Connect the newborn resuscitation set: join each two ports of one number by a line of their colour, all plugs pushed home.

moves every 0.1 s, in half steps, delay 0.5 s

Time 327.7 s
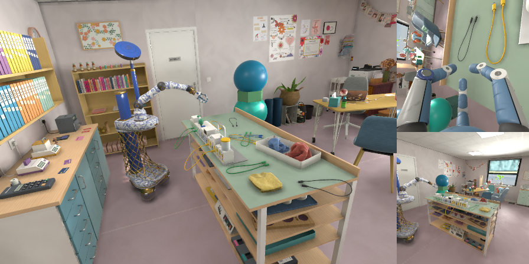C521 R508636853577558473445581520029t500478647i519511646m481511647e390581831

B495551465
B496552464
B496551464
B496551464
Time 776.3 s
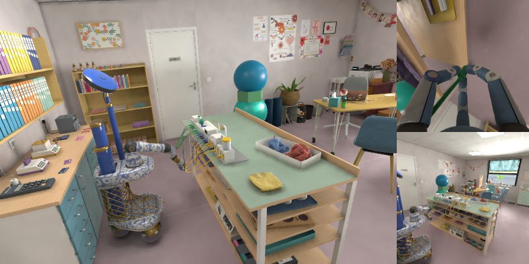C521 R432818796543584532412531535014t500486647i513508647m486508648e402712715

R500494500
R500472500
R498444502498498498500
R490418516490488491500
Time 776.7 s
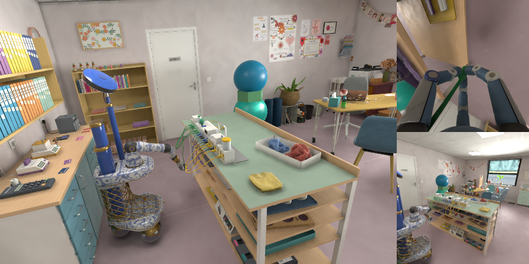C521 R432818796543584532412532535010t500489646i512506646m488508646e402713715

R483400531481476483500
R473394547472464476500
R469392556467458473500
R467392558465456471500
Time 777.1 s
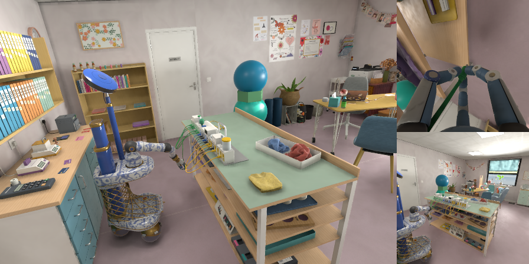C521 R432816796543584532412532535010t500489646i512506646m488508646e403711714

R467392556465456469500
R468390552463456470500
R471386545461456470500i473486480m527482479
R475382534461456472500
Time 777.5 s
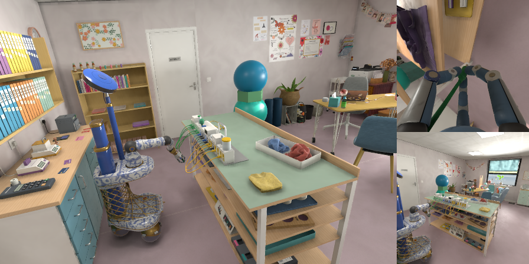C521 R427793803548583529413548510010t500489646i512506646m488508646e404695719

R481380521459458472500
R490378502457460473500
R498378486455462473500
R503382471453462473500e486422476
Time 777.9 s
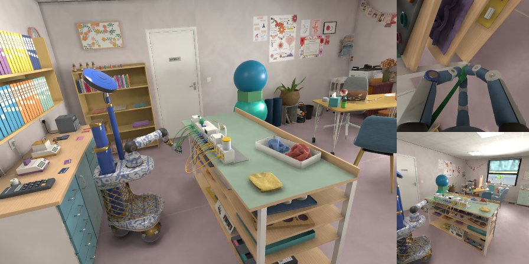C521 R420769814558578525430563466010t500489646i511506646m488508646e395678731

R507386458451464476500e490424465
R514388447451466476500
R519392440449466476500
R520394436450468478500
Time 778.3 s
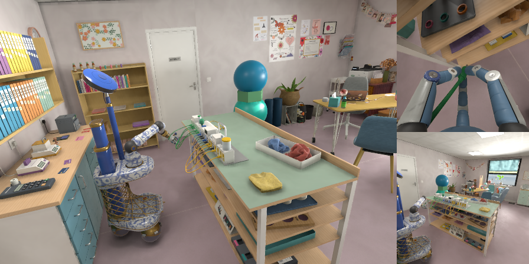C521 R417742817566572522460558429010t500489646i511507646m488507646e388661734

R522396436448468478500
R527400433448468478500
R535404429446470479500e479438435
R544410426444472479500e479446435
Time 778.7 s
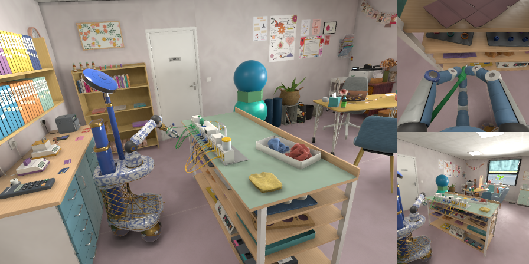C521 R419720809573566518490536407010t500489646i511507646m488507646e385643727

R554422422444474481500
R568440420442476481500
R582460420440476481500
R593480422441476483500
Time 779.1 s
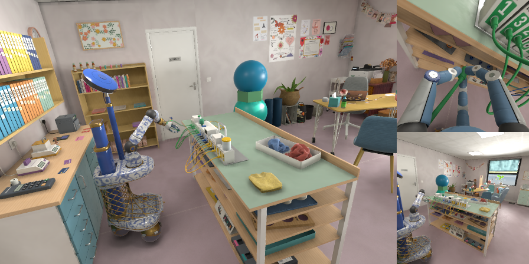C521 R424695792581558513521492403010t500489646i511507646m488507646e380625714

R595496426443478485500
R589512435449482486500
R576526447458486489500e530514485
R548538470475490494500
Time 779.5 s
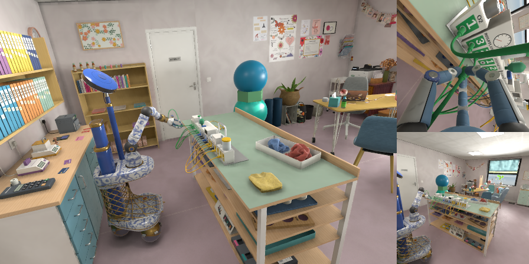C521 R437679775587549507535449421010t500489646i511507646m488507646e374615700

R519542491491496497500
R502528502
hold
Ri474485480m528484479
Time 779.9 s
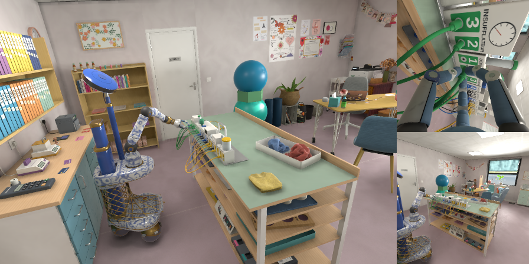C521 R457680760591542503538420454010t500489646i511507646m487507646e376613693

hold
hold
hold
hold
